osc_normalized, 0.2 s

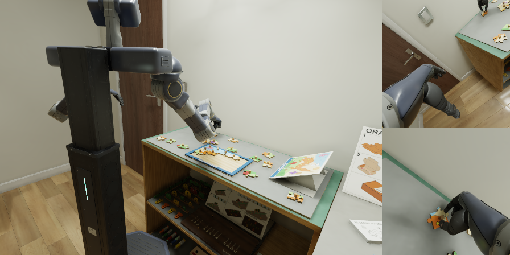R 657 -226 46, 3 -1 -100, 95 -30 3, 12, tips 15 28 124, 16 66 126, 6 43 74, -10 40 66, -22 39 60. L 401 410 193, 3 -2 -100, -91 42 -4, 96, tips 15 12 123, 21 -106 124, 4 -106 125, -13 -107 122, -28 -104 102. Base. Camera -618 -635 518, 86 39 -32, 42 -91 4

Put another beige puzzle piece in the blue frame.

[0.001, 0.002, -0.048, 0.000, 0.000, 0.000, 0.91, 0.000, 0.015, 0.000, 0.000, -0.015, 0.000, 0.000, 0.000, 0.000, 0.000, 0.000, 0.000, 0.000, 0.000, 0.000, 0.000, 0.000, 0.000, 0.000, 0.000, 0.000, -1.00, 0.000, 0.000, 0.000, 0.000, 0.000, 0.000, 0.000, 0.000, 0.000, 0.000, 0.000, 0.000, 0.000, 0.000, 0.000, 0.000, 0.000, 0.000]
